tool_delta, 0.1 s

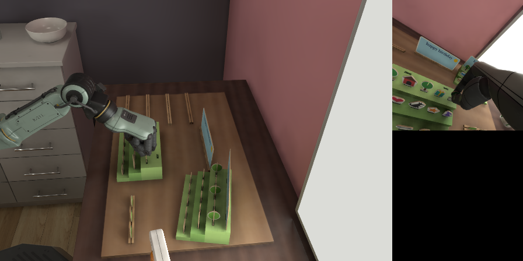R -126 693 759, 13 99 2, 99 -13 -10, 0, tips 20 47 148, 23 62 150, 8 54 75, -13 52 67. Base. Camera 797, 2 63 78, 100 -3 0

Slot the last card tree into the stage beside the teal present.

R500500501t502512496i502489496m500500500r500500500 B500500500
